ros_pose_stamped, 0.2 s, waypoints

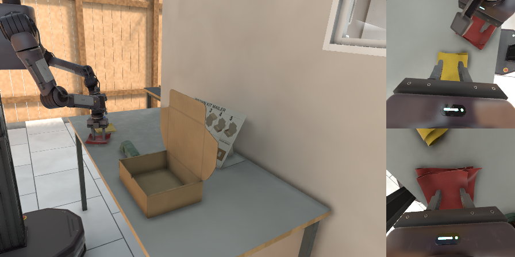R 390 10 816, 1 0 -100, 92 -39 1, 46. L 443 159 916, 21 -38 -90, -98 -6 -20, 37. Base. Camera 136 -1558 1461, 46 82 -34, 88 -47 6
right_pose: {position: {x: 0.3896, y: 0.0096, z: 0.8158}, orientation: {x: 0.835, y: 0.551, z: 0.003, w: 0.003}}
right_gripper: {position: 0.0458}
left_pose: {position: {x: 0.4434, y: 0.1586, z: 0.9156}, orientation: {x: 0.696, y: -0.683, z: 0.215, w: 0.064}}
left_gripper: {position: 0.0367}
base: {forward: 0.0000, left: 0.0000, turn_left: 0.000}

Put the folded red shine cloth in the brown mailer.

right_pose: {position: {x: 0.3813, y: 0.0084, z: 0.8131}, orientation: {x: 0.798, y: 0.602, z: -0.001, w: 0.000}}
left_pose: {position: {x: 0.4434, y: 0.1589, z: 0.9154}, orientation: {x: 0.696, y: -0.683, z: 0.214, w: 0.064}}
base: {forward: 0.0000, left: -0.0001, turn_left: 0.000}
